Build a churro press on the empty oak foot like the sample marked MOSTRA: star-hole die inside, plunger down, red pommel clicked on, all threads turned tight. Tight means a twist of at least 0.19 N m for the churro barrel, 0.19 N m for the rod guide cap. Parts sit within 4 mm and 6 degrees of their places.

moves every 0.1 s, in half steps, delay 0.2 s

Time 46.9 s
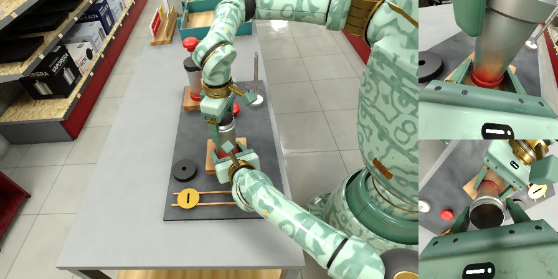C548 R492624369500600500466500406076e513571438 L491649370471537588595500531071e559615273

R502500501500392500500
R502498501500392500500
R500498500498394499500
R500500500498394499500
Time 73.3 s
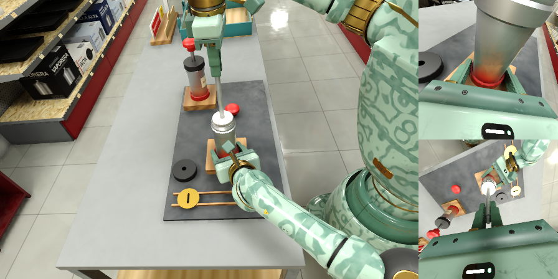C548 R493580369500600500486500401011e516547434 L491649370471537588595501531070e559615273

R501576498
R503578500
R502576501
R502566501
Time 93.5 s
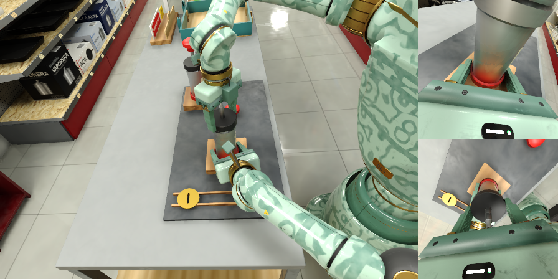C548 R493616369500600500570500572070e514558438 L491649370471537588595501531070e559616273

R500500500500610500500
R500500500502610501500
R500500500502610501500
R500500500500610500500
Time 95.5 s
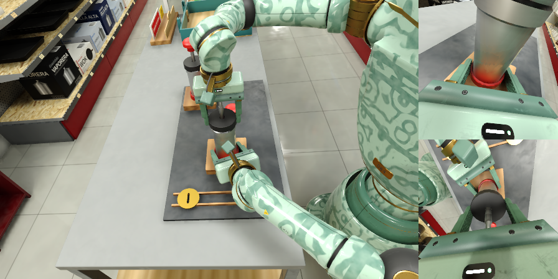C548 R492616369500600500401500512070e513577436 L491649370471537588595500531070e559615273

hold
hold
hold
R500500500500500500513
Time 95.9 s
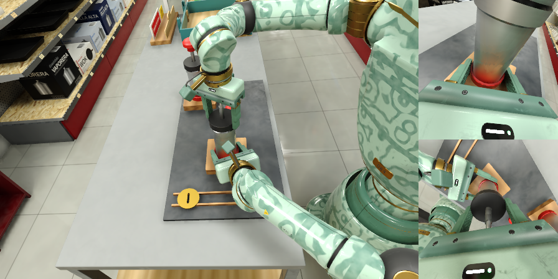C548 R492616369500600500418500558070e513580435 L491649370471537588595501531070e559615273

hold
hold
hold
R502498501500474500500
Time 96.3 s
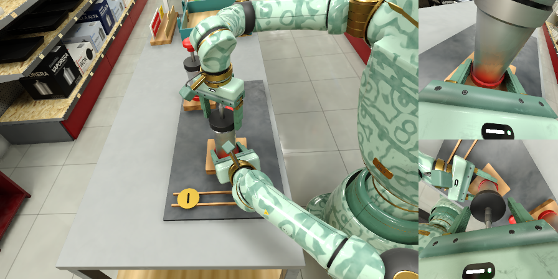C548 R492616369500600500418500558083e513580435 L491649370471537588595501531070e559615273

R502498501498430499500
R500500500498400499500
R500500500500392500500
R500498500500390500500
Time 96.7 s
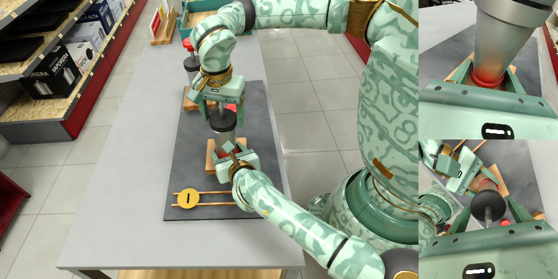C548 R493616369500600500404500527083e513579436 L491649370471537588595501531070e559616273

R500498500500390500500
R499500502500390500500
R502500501500390500500
R500498500498390499500
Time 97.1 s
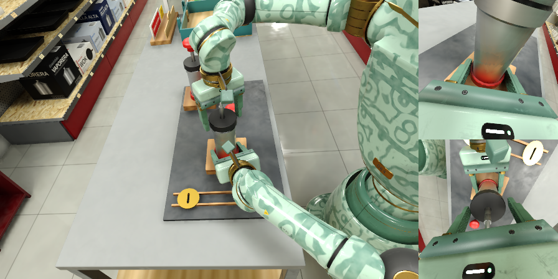C548 R492616369500600500415500447083e513573437 L491649370471537588595501531070e559615273

R500498500498390499500
R500500500499390502500
R502500501499390502500
R500498500500390500500
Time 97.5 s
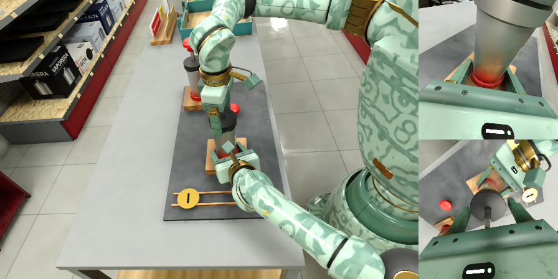C548 R492616369500600500482500402083e513569437 L491649370471537588595501531070e559616273

R500498500498388499500
R500500500498390499500
R500500500500390500500
R500498500500390500500
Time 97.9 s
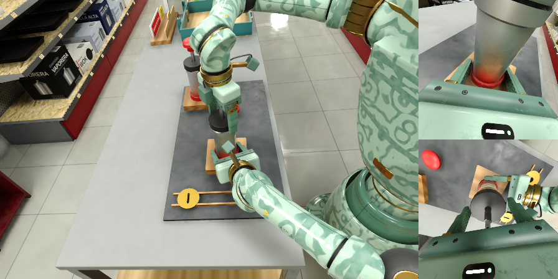C548 R492616369500600500561500421083e513565438 L491649370471537588595501531070e559615273

R500498500500390500500
R500500500498390499500
R500500500498390499500
R502500501500390500500
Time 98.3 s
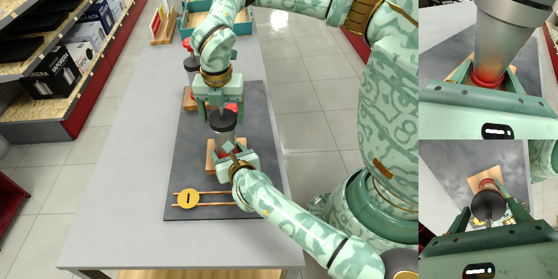C548 R492616369500600500600500491083e514561438 L491649370471537588595501531070e559616273

R502498501500390500500
R500498500500414500500
R500500500500458500500
hold
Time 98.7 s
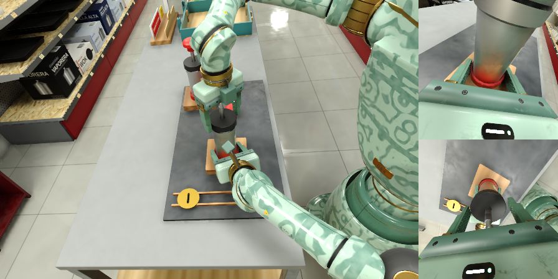C548 R493616369500600500575500566083e514558437 L491649370471537588595501531070e559616273

hold
R500500500500502500476
hold
hold
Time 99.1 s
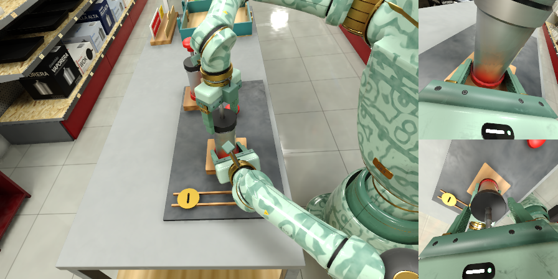C548 R493616369500600500568500574083e514558437 L491649370471537588595501531070e559616273

hold
R500498500500524500500
R500498500500568500500
R500498500500600500500
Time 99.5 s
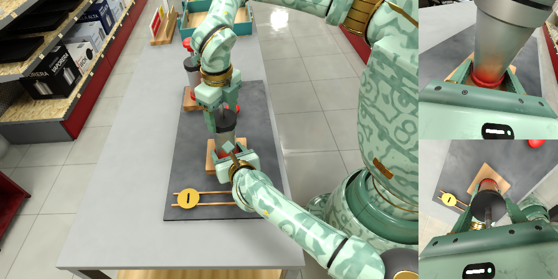C548 R493616369500600500569500572071e514558437 L491649370471537588595501531070e559616273

R500498500500610500500
R500500500500610500500
R500500500500610500500
R500498500502610501500
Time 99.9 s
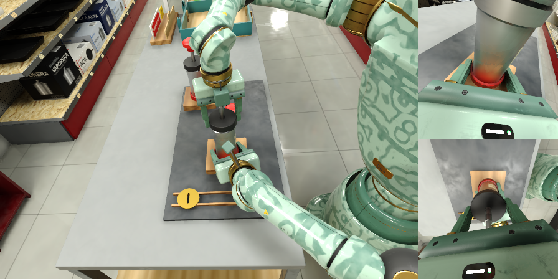C548 R493617369500600500600500507071e514560438 L491649370471537588595500531070e559615273

R500498500502610501500
R500500500502612501500
R500500500502612501500
R500500500502610501500
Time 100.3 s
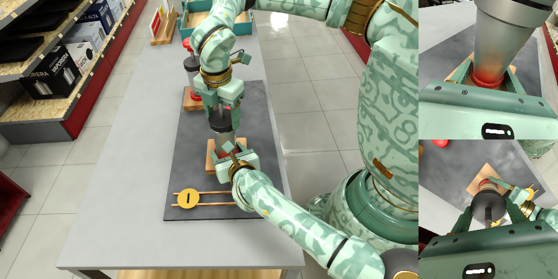C548 R493617369500600500573500431071e514564438 L491649370471537588595500531070e559615273

R500498500502610501500
R500498500502610501500
R500498500502610501500
R500498500503610500500
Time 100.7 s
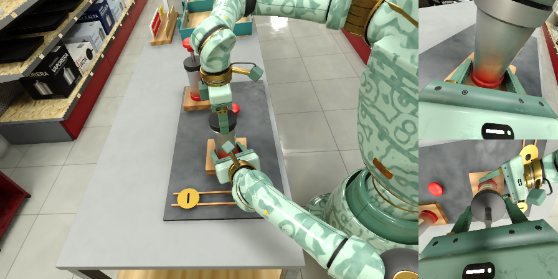C548 R493617369500600499498499400071e513568438 L491649370471537588595500531070e559615273

R500500500503610500500
R500500500503610500500
R500500500501610498500
R500500500501610498500
